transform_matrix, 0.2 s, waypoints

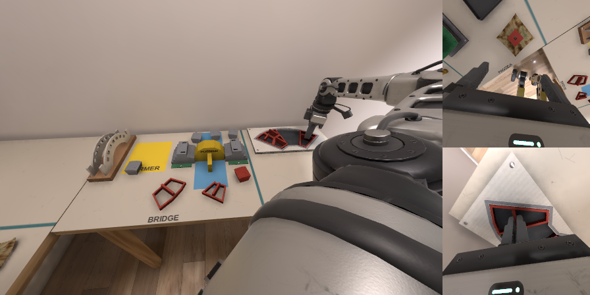R 179 -702 30, 0 1 -100, -29 96 0, 5. L 486 267 243, 0 0 -100, 0 -100 0, 110. Base. Head -46 42. Camera 98 -61 425, 51 -54 -67, -73 -69 0
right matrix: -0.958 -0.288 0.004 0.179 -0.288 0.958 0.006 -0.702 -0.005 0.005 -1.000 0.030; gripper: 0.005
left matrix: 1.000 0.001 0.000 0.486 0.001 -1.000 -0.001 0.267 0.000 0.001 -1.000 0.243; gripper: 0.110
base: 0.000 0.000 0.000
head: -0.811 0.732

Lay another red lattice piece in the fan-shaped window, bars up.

right matrix: -0.958 -0.288 0.000 0.179 -0.288 0.958 0.003 -0.702 -0.001 0.003 -1.000 0.030; gripper: 0.000
left matrix: 1.000 0.001 0.000 0.486 0.001 -1.000 0.000 0.267 0.000 0.000 -1.000 0.243
